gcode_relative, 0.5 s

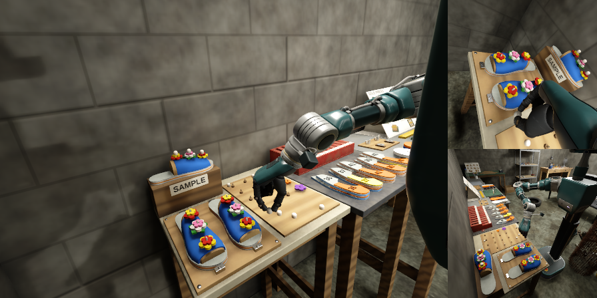R 420 13 93, 0 0 -100, 68 74 0, 2, tips 15 35 124, 16 59 125, 7 45 63, -11 43 56, -22 42 51. Base. Camera 39 289 419, 87 -38 -32, -42 -90 -10

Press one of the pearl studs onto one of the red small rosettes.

G91 G1 X11.3 Y53.3 Z3.1 A-0.1 B-0.4 C-2.3 S0.0
